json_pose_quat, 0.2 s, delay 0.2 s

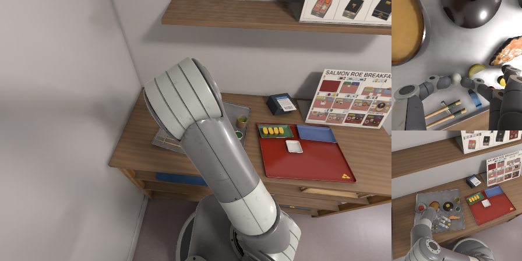R 479 238 15, 9 -8 -99, -63 -78 1, 19, tips 0 -24 158, 30 106 171, 0 18 160, -30 114 166. Base. Camera 11 171 766, 56 11 -82, 19 -98 0
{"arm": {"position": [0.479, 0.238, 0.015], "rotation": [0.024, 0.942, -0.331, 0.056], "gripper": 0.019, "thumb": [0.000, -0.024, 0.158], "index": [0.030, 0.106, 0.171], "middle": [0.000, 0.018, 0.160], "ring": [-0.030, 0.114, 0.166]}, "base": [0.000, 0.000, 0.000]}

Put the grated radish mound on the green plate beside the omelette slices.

{"arm": {"position": [0.481, 0.230, 0.065], "rotation": [0.022, 0.939, -0.339, 0.057], "gripper": 0.004, "thumb": [0.000, -0.020, 0.156], "index": [0.030, 0.101, 0.173], "middle": [0.000, 0.014, 0.158], "ring": [-0.030, 0.108, 0.169]}}
